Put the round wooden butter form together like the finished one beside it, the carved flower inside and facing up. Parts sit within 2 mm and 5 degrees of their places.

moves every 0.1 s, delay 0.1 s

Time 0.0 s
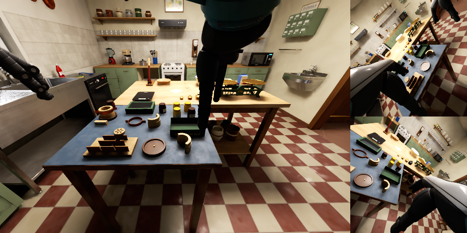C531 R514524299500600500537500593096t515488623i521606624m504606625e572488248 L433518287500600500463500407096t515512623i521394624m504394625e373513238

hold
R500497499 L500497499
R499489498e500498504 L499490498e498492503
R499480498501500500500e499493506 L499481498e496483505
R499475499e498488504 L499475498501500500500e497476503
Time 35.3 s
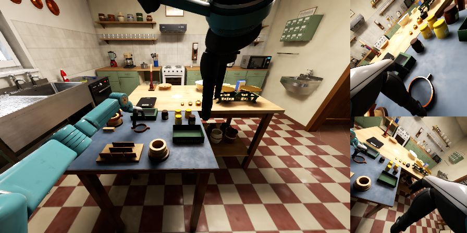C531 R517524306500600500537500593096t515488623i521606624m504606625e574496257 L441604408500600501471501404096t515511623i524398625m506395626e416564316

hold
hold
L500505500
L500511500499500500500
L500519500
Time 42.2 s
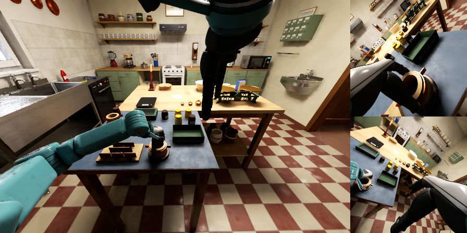C531 R517524306500600500537500593096t515488623i521606624m504606625e574496257 L478603354500600500473500404096t515509624i524397625m506397626e404573306

Lt500501500i500498500
hold
hold
L500495500t501501500i500498500m500499500
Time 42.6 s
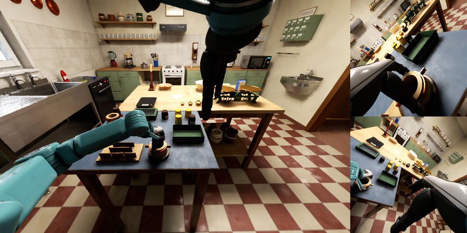C531 R517524306500600500537500593096t515488623i521606624m504606625e574496257 L478603354500600500473500404096t515510624i524397625m506396626e404573306

L500489500
L500479500
L500471499
L499461497
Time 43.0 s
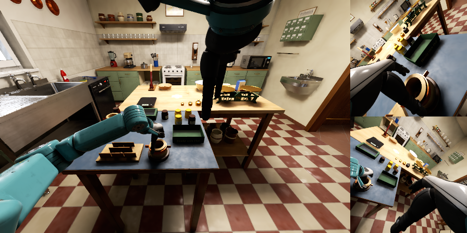C531 R517524306500600500537500593096t515488623i521606624m504606625e574496257 L478596354500600500473500404096t516511624i524397625m506395626e404571307

L498455493
L495456484
L492463475e495481503
L490476470e487480498
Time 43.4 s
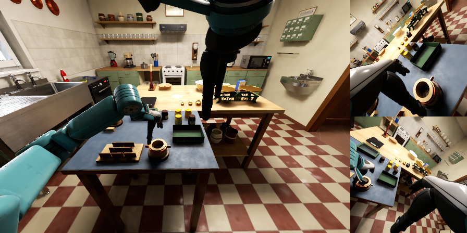C531 R517524306500600500537500593096t515488623i521606624m504606625e573496257 L476577347501600500473500404096t516511623i524397625m506395626e405563311

L490489470e484484494
L492497478
L495499486
hold
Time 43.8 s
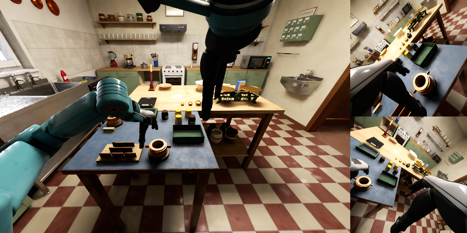C531 R517524306500600500537500593096t515488623i521606624m504606625e574496257 L473574338500600500473500404096t516511623i524397625m506395626e400559309

hold
L500501500
hold
L500500500
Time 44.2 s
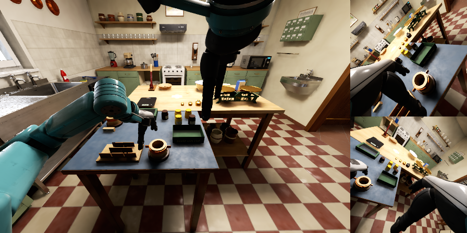C531 R517524306500600500537500593096t515488623i521606624m504606625e574496257 L472574337500600500473500404096t516511623i524397625m506395626e400559309

hold
hold
hold
hold
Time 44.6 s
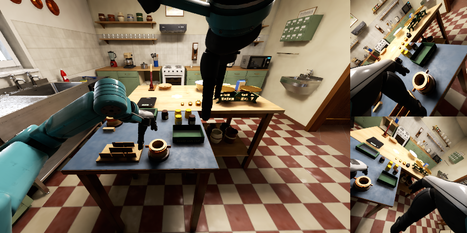C531 R517524306500600500537500593096t515488623i521606624m504606625e574496257 L472574337500600500473500404096t516511623i524397625m506395626e400559309

hold
hold
hold
hold
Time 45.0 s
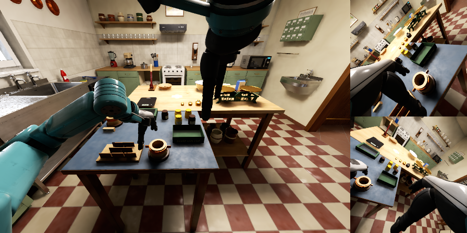C531 R517524306500600500537500593096t515488623i521606624m504606625e574496257 L472574337500600500473500404096t516511623i524397625m506395626e400559309

done
